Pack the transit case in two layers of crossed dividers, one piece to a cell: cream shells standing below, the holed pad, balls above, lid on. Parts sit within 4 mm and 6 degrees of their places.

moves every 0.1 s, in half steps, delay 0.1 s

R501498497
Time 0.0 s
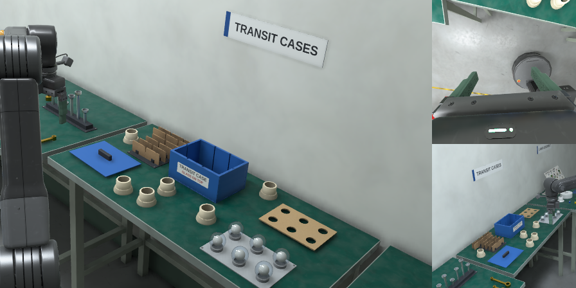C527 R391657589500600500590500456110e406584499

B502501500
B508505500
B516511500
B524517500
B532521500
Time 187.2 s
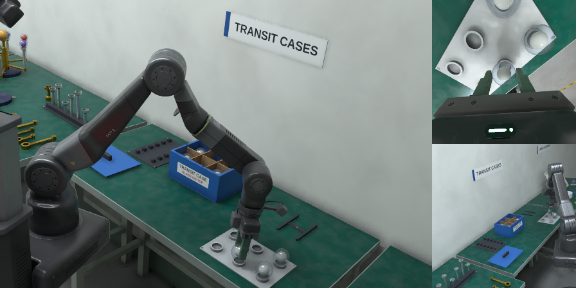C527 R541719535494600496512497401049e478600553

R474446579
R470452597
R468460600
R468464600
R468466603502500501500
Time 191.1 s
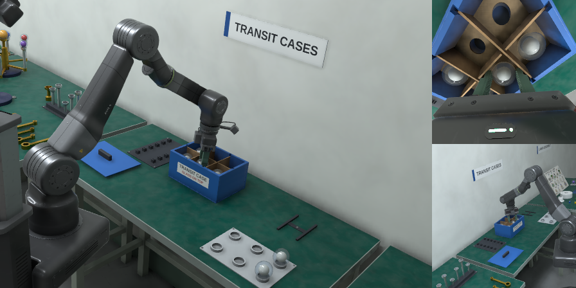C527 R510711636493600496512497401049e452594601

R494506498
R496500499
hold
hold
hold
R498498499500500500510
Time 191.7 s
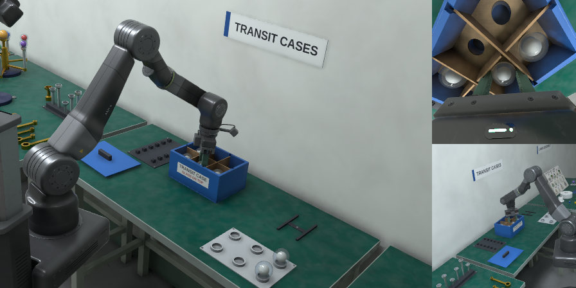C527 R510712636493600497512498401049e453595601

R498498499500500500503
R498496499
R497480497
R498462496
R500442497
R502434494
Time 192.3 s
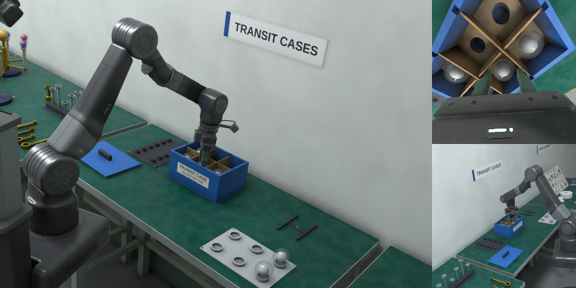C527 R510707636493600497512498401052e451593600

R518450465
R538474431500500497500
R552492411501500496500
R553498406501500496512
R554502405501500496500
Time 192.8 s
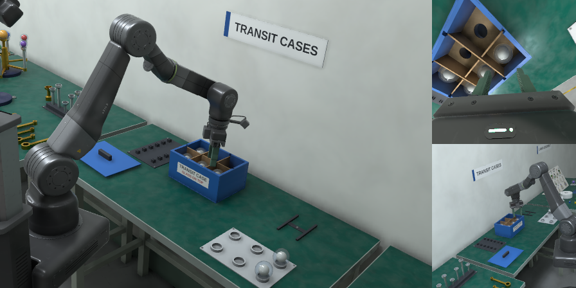C527 R519699621495600497512498401052e451589591

R554504405501500496500
R554504405503500497500
R554506405503500497500
R554506405501500496500
R553506406502500494500
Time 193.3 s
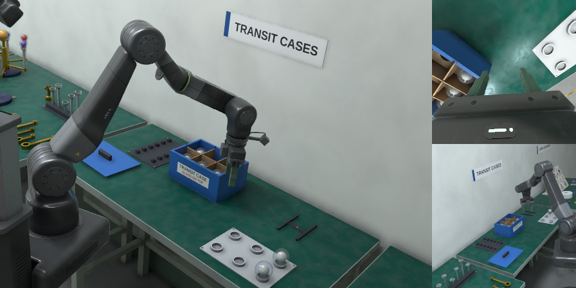C527 R534700596498600500512500401064e459590580

R553506406
R553508406501500496500
R556508406499500494500
R554508405501500496500
R553510406501500496500
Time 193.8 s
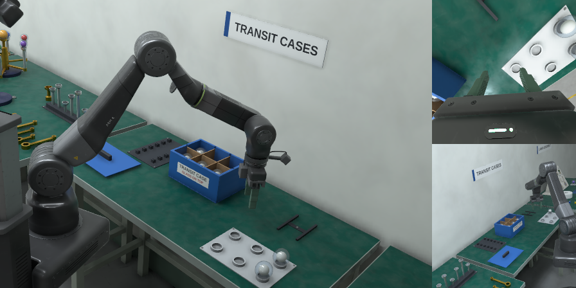C527 R549703571501600501512501401064e469594570

R553510406501500496500
R554510408501500496500
R554512408501500496500
R551516412501500496500
R546516421501500496500
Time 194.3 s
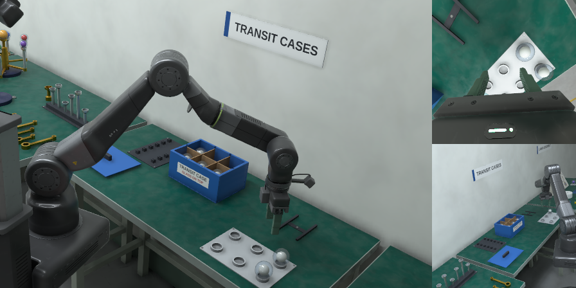C527 R564706546505600503512502401064e480602558

R532516441501500496500
R522514461
R510508482
R502500494
hold
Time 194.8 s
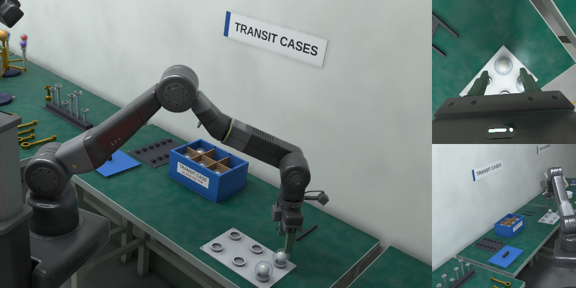C527 R571710534507600504512503401064e487609551

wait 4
R497498503
hold
hold
hold
R499518502
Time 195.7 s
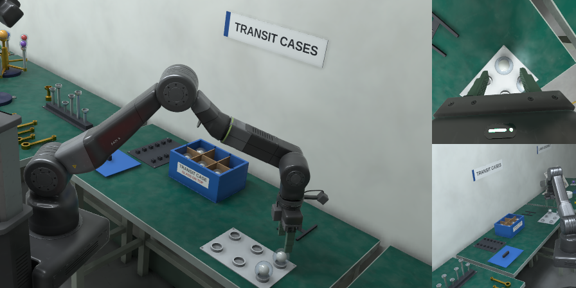C527 R571710535507600503512503401064e486609551

R499538502
R497548503
R499542502
R499534502
R497526500
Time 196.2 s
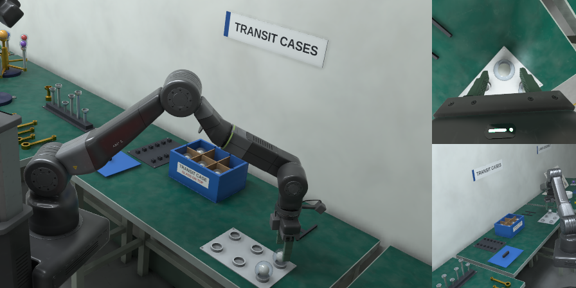C527 R571719535507600503512503401064e489612551

R497512500
hold
hold
R497498500501500498481
hold
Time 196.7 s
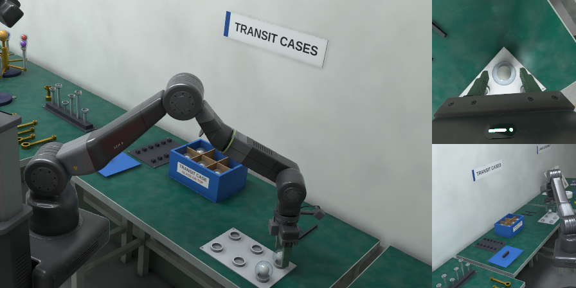C527 R571722535507600503512503401064e491614551

R498498499500500500500
hold
hold
hold
R496486505500500500494
R494464511
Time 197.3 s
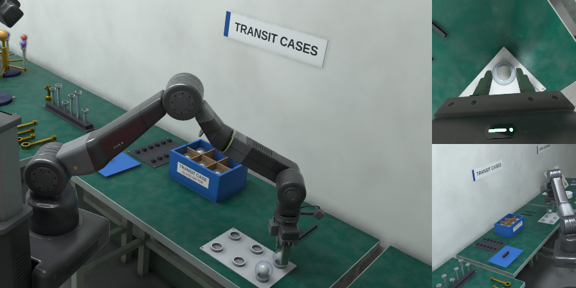C527 R571722535507600504512503401049e491614551

R485448531
R472446560
R463454583
R460460591
R458466592
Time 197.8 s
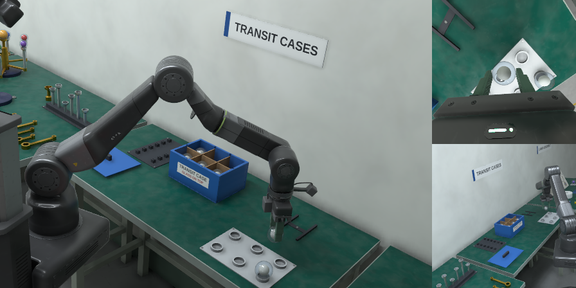C527 R565711549507600504512503401049e483605557

R459468595
R459470595
R457470594
R457472594
R457474594
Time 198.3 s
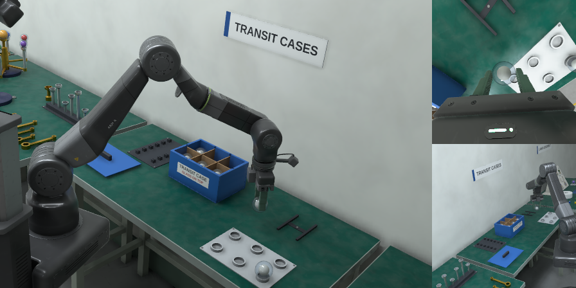C527 R554703575507600504512503401049e472596569

R457474594
R457476594
R459476595
R456478596
R456478596
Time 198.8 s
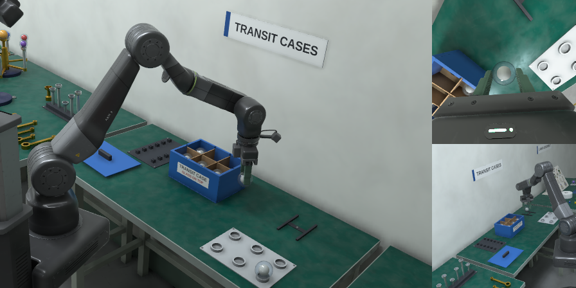C527 R544697600507600503512503401049e462591579

R456480596
R456482596
R456482596
R456484596
R457488597
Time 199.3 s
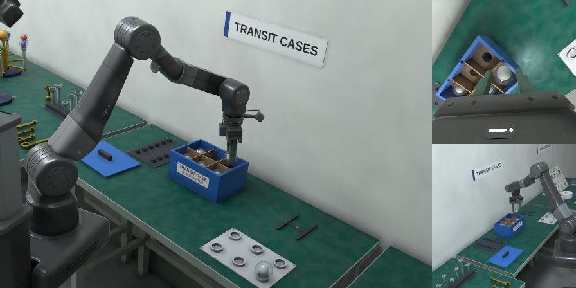C527 R532692626507600503512503401049e455590589

R458492592
R462498585
R467504566
R477512544
R488512524
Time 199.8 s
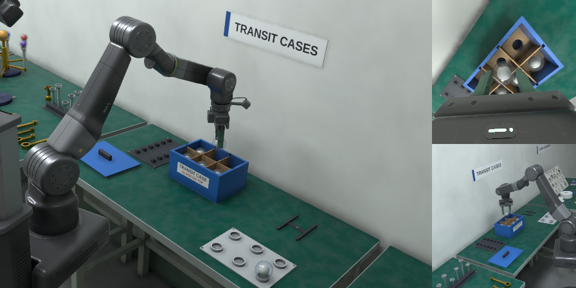C527 R523693648507600503512503401049e450592599

hold
R497498500
hold
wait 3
R498496496
hold
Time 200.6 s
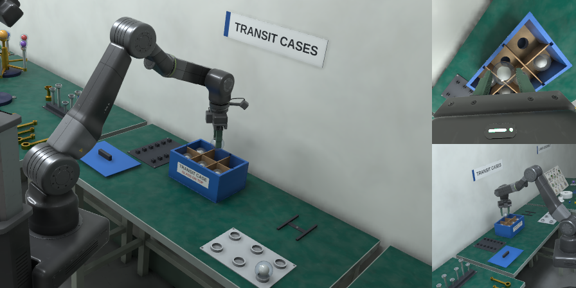C527 R522694650507600504512503401049e450593601

hold
hold
R496520499
R496542499
R497550500
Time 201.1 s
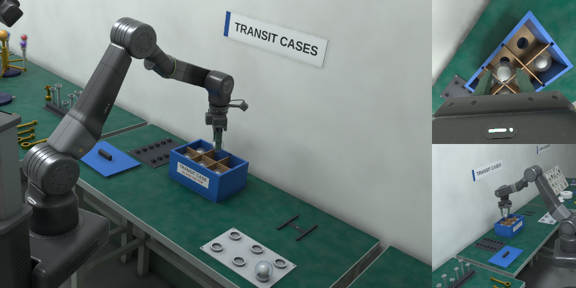C527 R522697650507600504512503401049e450593601

R497544500
R496538499
R496532499
R498526499
R498522499
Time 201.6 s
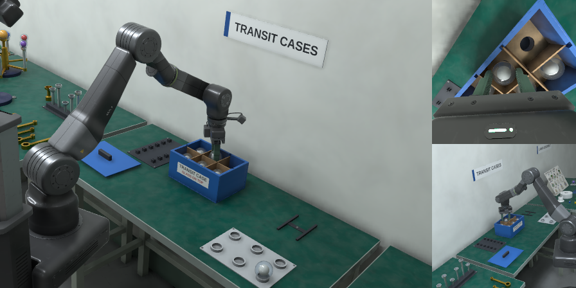C527 R521709650507600504512503401049e454597605

R500516497
R500512497
R498506499
hold
hold
hold
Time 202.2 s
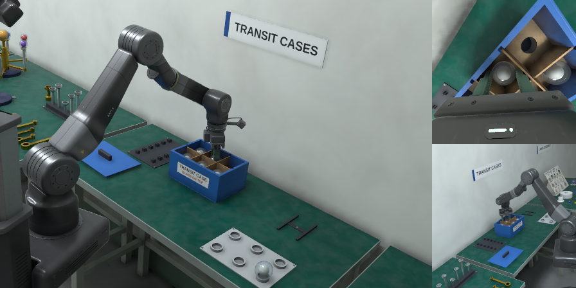C527 R522712650507600504512503401049e455599606

R498500499500500500510
R498500499500500500503
R498496499
R498482499
R498462499
R498440499
R498436493
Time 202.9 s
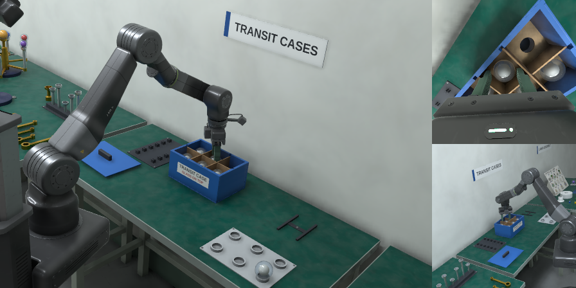C527 R522707650507600504512503401052e454598605

R509448461
R519466423
R525482399498502499500
R526494392498502499512
R527502391
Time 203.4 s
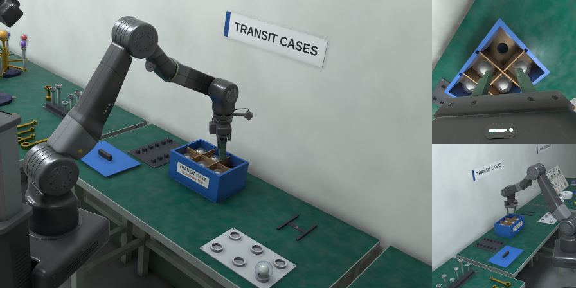C527 R526698633507600503511503401052e452591595

R527504388498502499500
R527504388
R527506388
R527510391498502499500
R527510391
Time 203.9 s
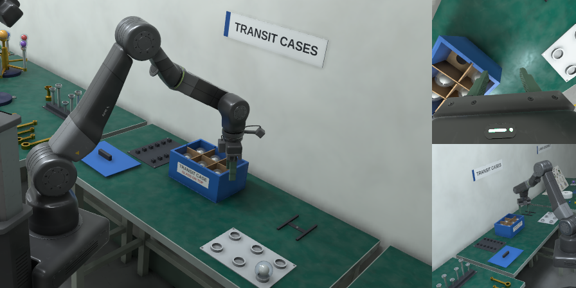C527 R534699604508600503510502401064e456588582

R526508389
R527508391500502497500
R527510391
R527512391
R527512391497502497500
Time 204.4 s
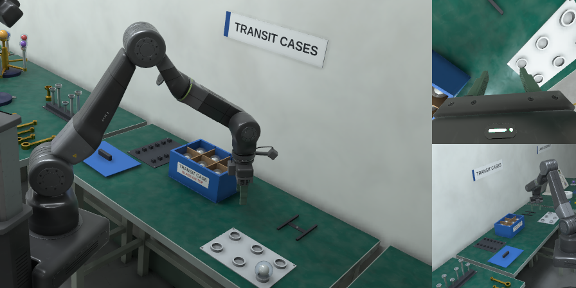C527 R542702574509600503509502400064e462589570

R527512391
R527512391
R527514391
R527512391498502499500
R527512391
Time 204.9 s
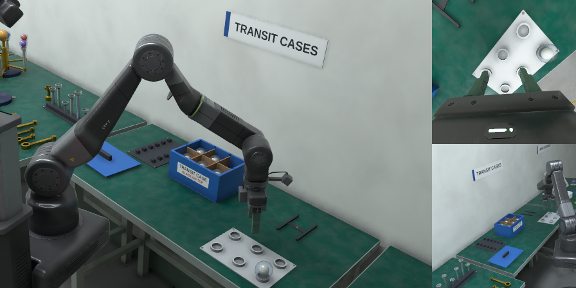C527 R550706545510599502508501400064e469592558

R526512398
R525512406498502499500
R519510426
R512506448
R504502473498500499500
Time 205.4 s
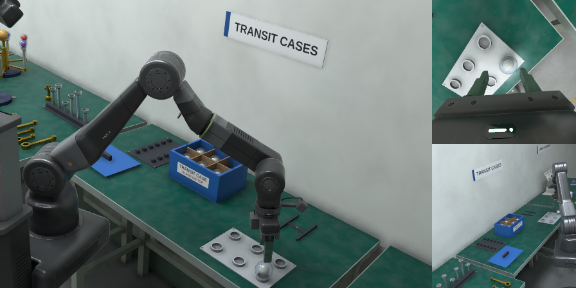C527 R557710521511599501507501400064e477599545

hold
hold
hold
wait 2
R499498504
hold
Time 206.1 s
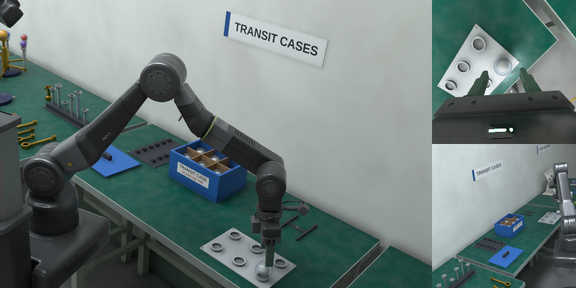C527 R557710518511599501507500400064e478600544

hold
hold
R497518503
R499538504
R499546504
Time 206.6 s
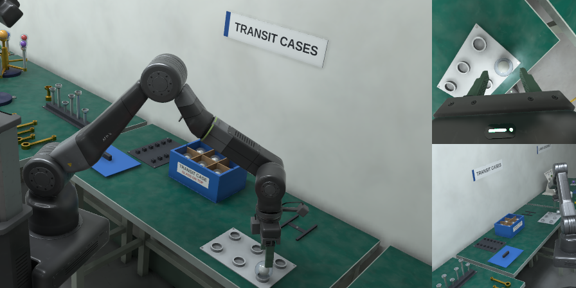C527 R557713519511599501507500400064e478600544

R499542502
R497534500
R497526500
R499514502
hold
